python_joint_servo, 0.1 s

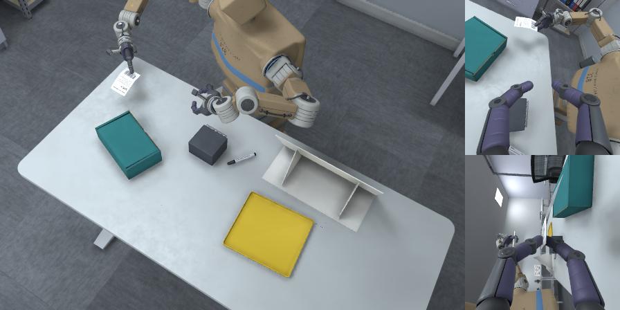R joints 95 61 -117 97 21 36 -97, 493 -174 156, 31 95 -5, -2 -5 -100, 0, tips 0 -5 145, 0 7 146. L joints 146 53 -117 96 -41 65 -151, 396 193 310, -4 -79 -61, -79 -35 51, 30, tips 0 23 146, 0 -23 147. Torso joints 313. Base. Camera 931 1079 1602, -33 -41 -85, -83 56 5
right.servo_j([1.657, 1.066, -2.037, 1.701, 0.366, 0.627, -1.692])
right.gripper.move(0.000)
right.move_thumb(0.000, -0.005, 0.145)
right.move_index(0.000, 0.007, 0.146)
left.servo_j([2.553, 0.930, -2.039, 1.669, -0.722, 1.126, -2.640])
left.gripper.move(0.030)
left.move_thumb(0.000, 0.023, 0.146)
left.move_index(0.000, -0.023, 0.147)
torso.move(0.313)
base.move(0.000, 0.000, 0.000)

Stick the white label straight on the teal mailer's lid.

right.servo_j([1.655, 1.062, -2.035, 1.697, 0.367, 0.626, -1.691])
right.move_thumb(0.000, 0.003, 0.142)
right.move_index(0.000, -0.008, 0.139)
left.servo_j([2.549, 0.927, -2.038, 1.666, -0.720, 1.122, -2.639])
left.move_index(0.000, -0.023, 0.146)
